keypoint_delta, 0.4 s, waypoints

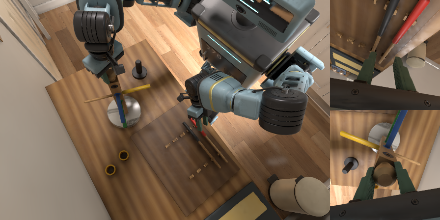R -147 577 347, 0 100 -2, -60 -2 -80, 35. L 207 811 254, 25 83 -50, 69 20 70, 32. Base. Camera 925, 5 93 37, 100 -5 0

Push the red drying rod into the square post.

R500500500495500493507500508 L511551508520479477510487487 B500500500
